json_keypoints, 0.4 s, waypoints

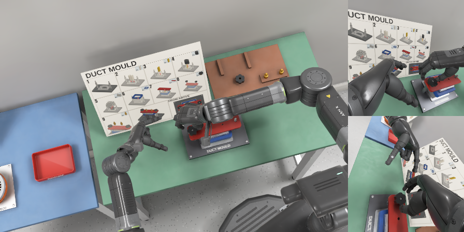R 498 66 121, 0 0 -100, 77 64 0, 40, tips 11 18 125, 24 72 125, 6 73 125, -10 41 66, -21 39 60. L 531 165 141, -26 -70 -67, -94 34 0, 96, tips 15 11 123, 24 -102 125, 6 -105 125, -10 -40 66, -21 -39 59. Base. Camera 27 276 1641, 33 -11 -94, -56 -82 -10
{"right": {"points": [497.9, 66.2, 241.3, 474.9, 47.4, 121.3, 520.9, 85.3, 121.4], "thumb": [11.0, 17.8, 124.6], "index": [23.7, 72.0, 125.2], "middle": [6.1, 72.8, 125.2], "ring": [-9.6, 40.6, 66.4], "little": [-20.8, 38.8, 59.6]}, "left": {"points": [562.2, 248.2, 221.8, 477.0, 184.7, 141.4, 586.0, 144.8, 141.1], "thumb": [14.9, 10.9, 123.4], "index": [23.8, -102.4, 125.4], "middle": [6.0, -105.2, 125.1], "ring": [-9.8, -40.1, 66.0], "little": [-20.9, -38.9, 59.5]}, "base": [0.0, 0.0, 0.000]}

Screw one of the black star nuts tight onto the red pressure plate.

{"right": {"points": [494.7, 67.6, 241.4, 477.7, 53.8, 121.3, 512.4, 82.2, 121.5], "thumb": [17.6, 23.1, 124.1], "index": [23.7, 72.9, 125.2], "middle": [6.2, 72.5, 125.3], "ring": [-9.6, 40.7, 66.0], "little": [-20.6, 38.8, 59.7]}, "left": {"points": [561.4, 247.8, 222.2, 476.5, 184.1, 141.8, 585.0, 144.5, 141.6], "thumb": [15.0, 10.5, 124.1], "index": [23.2, -103.8, 124.6], "ring": [-9.8, -40.1, 65.6], "little": [-20.6, -38.9, 59.5]}, "base": [0.0, 0.1, 0.001]}
